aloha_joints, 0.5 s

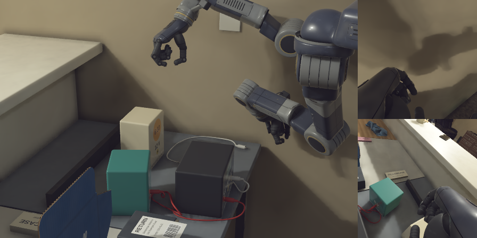R joints -25 85 -12 25 43 -84 -26, 574 185 342, -22 10 -97, 42 91 0, 10, tips 18 29 107, 18 65 108, 6 44 74, -10 40 66, -22 39 60. L joints -65 39 61 71 9 -93 -57, 374 -135 61, -36 -9 -93, -24 97 1, 13, tips 17 -28 106, 17 -67 108, 7 -43 74, -10 -40 66, -21 -39 59. Torso joints 625. Base. Camera -510 1261 831, 64 -66 -39, -71 -70 0
[-1.142, 0.672, 1.064, 1.231, 0.159, -1.619, -0.994, 0.13, 0.017, -0.028, 0.106, 0.017, -0.067, 0.108, 0.007, -0.043, 0.074, -0.010, -0.040, 0.066, -0.021, -0.039, 0.059, -0.440, 1.485, -0.215, 0.437, 0.757, -1.466, -0.456, 0.11, 0.018, 0.029, 0.107, 0.018, 0.065, 0.108, 0.006, 0.044, 0.074, -0.010, 0.040, 0.066, -0.022, 0.039, 0.060, 0.625, 0.000, 0.000, 0.000]

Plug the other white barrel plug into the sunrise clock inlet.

[-1.159, 0.664, 1.067, 1.249, 0.163, -1.620, -0.987, 0.13, 0.017, -0.027, 0.106, 0.017, -0.067, 0.108, 0.007, -0.044, 0.074, -0.010, -0.040, 0.066, -0.021, -0.039, 0.060, -0.437, 1.467, -0.217, 0.488, 0.755, -1.487, -0.436, 0.11, 0.017, 0.029, 0.108, 0.017, 0.065, 0.108, 0.006, 0.044, 0.074, -0.010, 0.040, 0.066, -0.021, 0.039, 0.060, 0.625, 0.090, 0.040, 0.196]
